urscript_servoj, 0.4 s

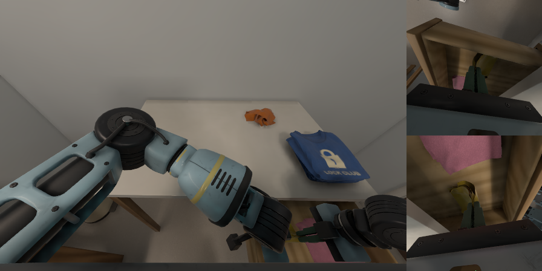R joints 68 92 -72 143 77 -53 -40, 266 -294 798, 1 34 -94, -100 1 -1, 3. L joints 116 -14 -110 105 71 -55 36, 262 -192 800, -1 -34 -94, 100 1 -1, 3. Torso joints 388. Base. Head 0 46. Camera 202 0 1292, 70 0 -72, 0 -100 0
servoj([1.1797, 1.6100, -1.2562, 2.5019, 1.3409, -0.9325, -0.6942]) # right
rq_move(247) # right
servoj([2.0209, -0.2359, -1.9182, 1.8309, 1.2332, -0.9553, 0.6254]) # left
rq_move(248) # left
set_torso([0.388])
set_base([0.000, 0.000, 0.0000])
set_head([0.0001, 0.8007])

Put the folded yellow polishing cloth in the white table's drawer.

servoj([1.1583, 1.6140, -1.2742, 2.4993, 1.3202, -0.9138, -0.6945]) # right
rq_move(243) # right
servoj([2.0022, -0.2420, -1.9308, 1.8265, 1.2369, -0.9504, 0.6131]) # left
rq_move(243) # left
set_base([0.000, 0.000, -0.0003])
set_head([-0.0013, 0.8013])
